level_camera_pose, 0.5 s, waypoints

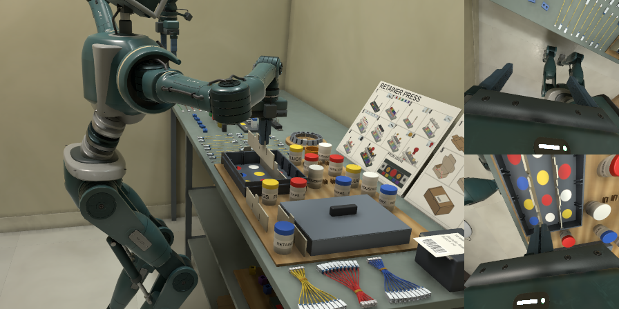R 108 412 1276, 0 100 -1, 97 0 26, 2. L -226 242 1751, 0 100 0, 41 0 -91, 110. Base. Camera 566, 1 34 94, 100 -4 0
R527603569500600499597500526002 L443560688500600500541500409110 B500500500

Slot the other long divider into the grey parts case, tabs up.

R524605575500600500597500526000
